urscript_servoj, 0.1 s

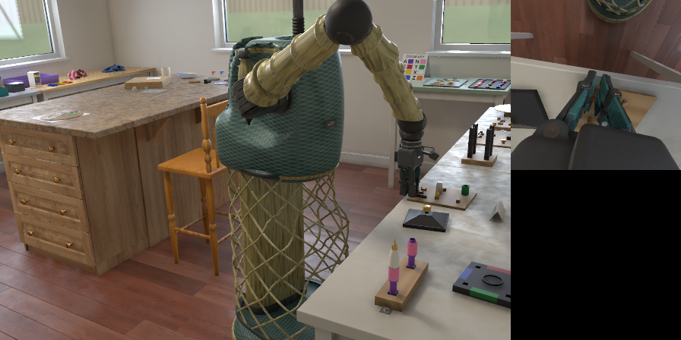R joints 121 8 51 127 -81 -47 -87, 475 82 26, 1 0 -100, -20 98 0, 10. Torso joints 638. Base. Camera 1441 -1271 655, -76 57 -32, 62 79 -5
servoj([2.1095, 0.1471, 0.8984, 2.2206, -1.4175, -0.8165, -1.5151])
rq_move(232)
set_torso([0.638])
set_base([0.000, 0.000, 0.0000])

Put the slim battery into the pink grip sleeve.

servoj([2.1033, 0.1492, 0.8972, 2.2167, -1.4125, -0.8152, -1.5235])
rq_move(255)
set_base([0.000, 0.000, -0.0002])
